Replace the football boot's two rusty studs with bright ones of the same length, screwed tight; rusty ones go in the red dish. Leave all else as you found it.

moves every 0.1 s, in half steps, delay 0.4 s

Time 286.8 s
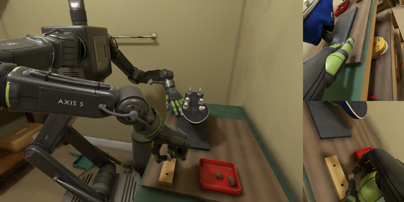C522 R512576346500600499586501552004t518532606i518560608m506544565r491541559l479540553e424510315 L527597454506599485474516595029t556396574i526359601m505346602r482355597l460377585e471568540

R547450564500394500500 Lm501522518
R548474567499396502500 Lm501523519
R550490567497396501500e645490592
R552498568498396499500e629488607
R551500570498394499500e616490624
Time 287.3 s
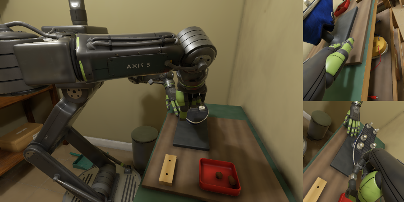C522 R523553360500600500515500599005t518532606i518560608m506544565r490542558l478541552e451507320 L527597454506599485474516595029t556396574i526359601m505346602r482355597l460377585e471568540

R544506565498404499500e595478624 Lm500524519
R537506556500418500500e569454619
R527510538500442500500e544456595
R515518518498468499500e522486555 Lm500524520
R506520507499484497500 Lm500525520
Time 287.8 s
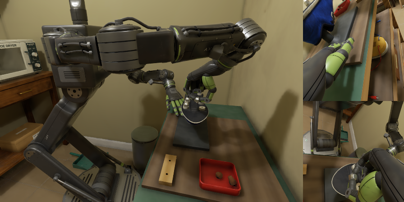C522 R538550380499600500419499559005t518532606i518560608m506544565r490542558l478541552e493503352 L527598454506599485474516595029t556396574i526359601m505346601r482355597l460377585e471568540

R500518500
R498510499 Lm500525521
Lm500525521
R500500500 Li500501500
hold
